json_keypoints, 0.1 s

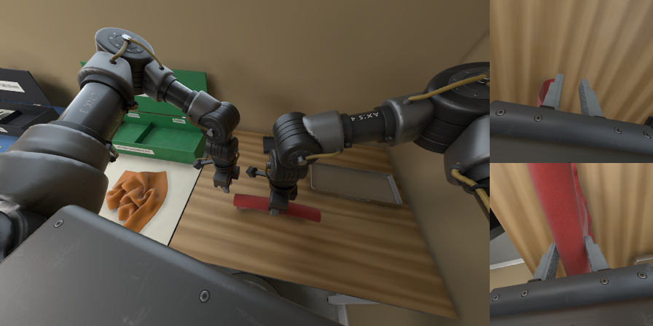R 387 24 924, 1 0 -100, 99 15 1, 41. L 422 207 882, 0 0 -100, 99 14 0, 27. Base. Camera 122 27 1437, 59 22 -77, 35 -94 0
{"right": {"points": [386.2, 24.6, 1044.5, 356.5, 20.0, 924.3, 417.3, 29.0, 924.6]}, "left": {"points": [421.8, 206.7, 1002.4, 445.1, 210.2, 882.4, 398.7, 203.6, 882.4]}, "base": [0.0, 0.0, 0.000]}

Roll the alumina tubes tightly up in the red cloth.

{"right": {"points": [351.6, 20.1, 1068.3, 322.8, 15.5, 948.3, 380.4, 24.1, 948.3]}, "left": {"points": [421.7, 206.7, 1001.9, 445.0, 210.2, 882.0, 398.7, 203.5, 881.9]}}
